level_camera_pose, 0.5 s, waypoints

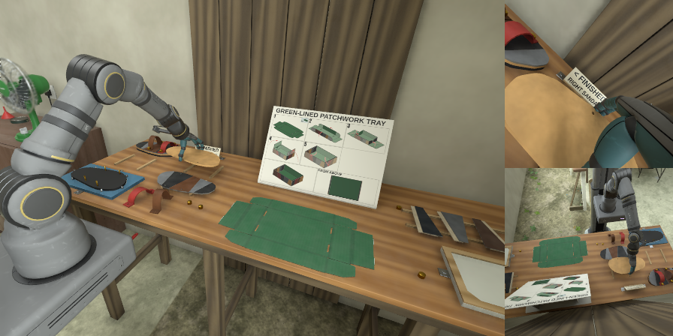R -236 421 934, 1 100 1, 49 -2 87, 81, tips 13 -20 98, 17 97 100, 3 99 100. Base. Camera 486, 1 45 89, 100 -3 0
R441605484501600501549498587081t500500500i500500500m500500500 B500500500

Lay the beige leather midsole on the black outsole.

R405604472504600500549498587081t498510504i501490504m500491502
